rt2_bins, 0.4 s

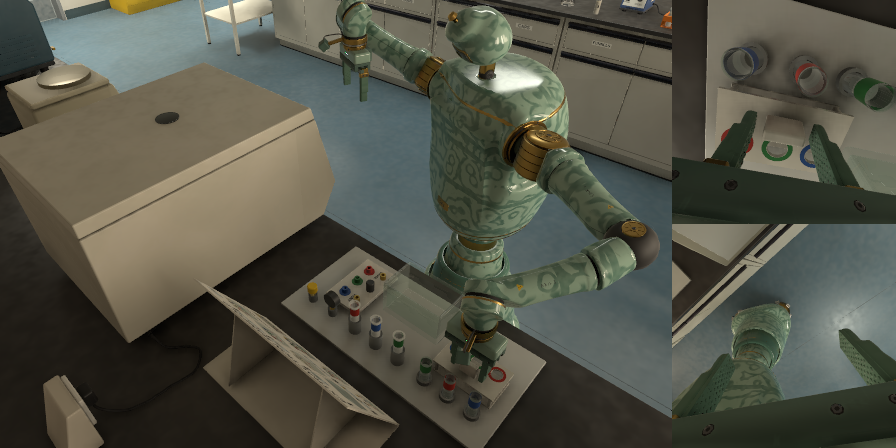R 328 -248 361, 0 0 -100, 0 -100 0, 110. L 394 517 73, 0 0 -100, 42 -91 0, 56. Base. Camera 850 1004 990, -26 -72 -64, -93 36 -3

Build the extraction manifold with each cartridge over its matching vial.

0 128 128 128 128 128 128 0 128 128 126 128 128 130 192 128 128 128
